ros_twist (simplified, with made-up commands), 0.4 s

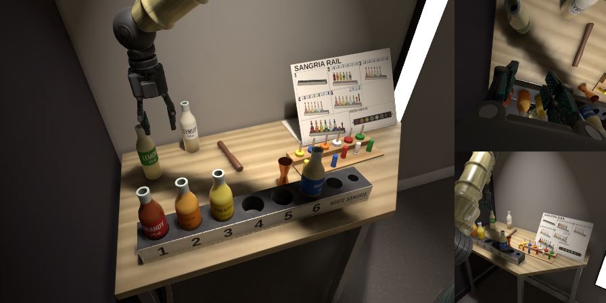R 824 117 262, -1 0 -100, -30 -95 0, 54. Camera 208 276 623, 68 -40 -61, -55 -84 -6

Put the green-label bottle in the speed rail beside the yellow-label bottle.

twist: {linear: {x: 0.224, y: 0.059, z: -0.029}, angular: {x: 0.00, y: 0.00, z: 0.00}}
gripper: {position: 0.054}
